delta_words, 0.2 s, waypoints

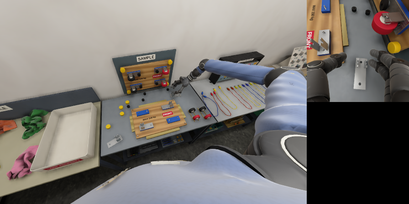R 212 756 737, -63 77 -4, -7 0 100, 60, tips 0 -42 177, 15 41 179, -15 40 178. Camera 864, 0 79 61, 100 0 0

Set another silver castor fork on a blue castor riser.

R right 5 down 24 away 17 cw 1 tipleft 1 open 1t500500500i500500500m500500500
